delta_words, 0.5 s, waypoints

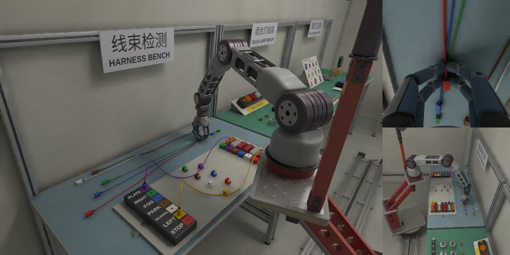R 83 711 1315, 2 100 2, -82 1 57, 0, tips 19 -9 144, 18 7 144, -18 12 146, -18 -12 145. Base. Camera 1527, 1 44 90, 100 -3 0

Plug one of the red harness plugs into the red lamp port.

R right 1 up 7 near 1 close 1t500513494i500481491m500476488r500525488 B500500500
